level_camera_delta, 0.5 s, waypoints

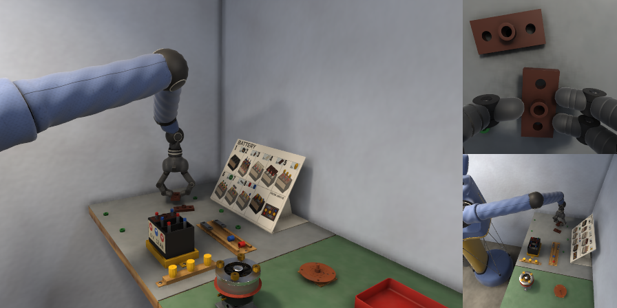R -234 520 1423, 0 100 0, -100 0 -3, 30, tips 0 -28 159, 15 25 160, -15 25 160. Base. Camera 558, 0 23 97, 100 -1 0

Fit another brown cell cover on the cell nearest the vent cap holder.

R523458369500431500485t500503499i500497499m500497500 B500500500
